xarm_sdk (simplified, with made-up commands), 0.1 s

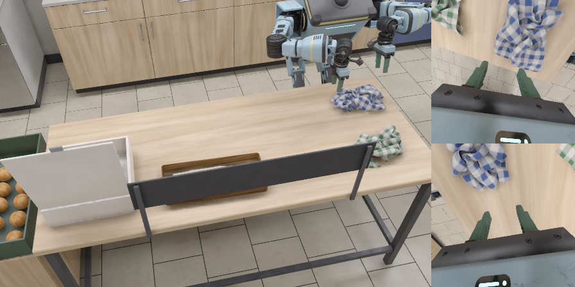R 527 -152 165, 1 1 -100, 100 -1 1, 52. L 499 82 209, 26 0 -96, -96 1 -26, 60. Base. Camera 1960 -990 1386, -69 11 -71, 20 98 -3
right.set_servo_cartesian([527.4, -152.0, 165.0, 179.2, -0.8, 89.2])
right.set_gripper_position(403)
left.set_servo_cartesian([498.8, 82.4, 208.7, -164.7, 0.2, -90.6])
left.set_gripper_position(466)
base.move(0.0, 0.0, 0.0)

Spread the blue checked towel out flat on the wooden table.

right.set_servo_cartesian([543.5, -132.9, 135.9, 185.3, -0.5, 89.2])
left.set_servo_cartesian([499.7, 106.7, 201.8, -166.8, 0.0, -90.6])
